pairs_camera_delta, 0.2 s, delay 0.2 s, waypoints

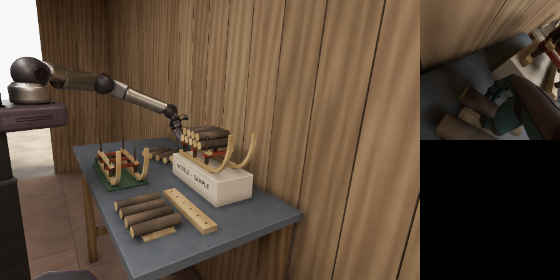R -139 72 1369, -13 94 31, 79 29 -54, 30, tips 15 24 124, 24 69 125, 6 70 125, -10 40 61, -21 40 55. Base. Camera 465, 4 -97 -24

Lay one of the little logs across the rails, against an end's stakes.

position x=-103 y=-69 z=-64 rotation rx=+0.1 ry=+7.1 rz=+3.3 grip=-14 thumb thumb_x=+2 thumb_y=+21 thumb_z=-7 index index_x=-1 index_y=-12 index_z=-3 middle middle_x=-1 middle_y=-12 middle_z=-4 ring ring_x=+0 ring_y=+1 ring_z=-3 little little_x=+0 little_y=+1 little_z=-3 | base forward=+0 left=+0 turn_left=+0.0
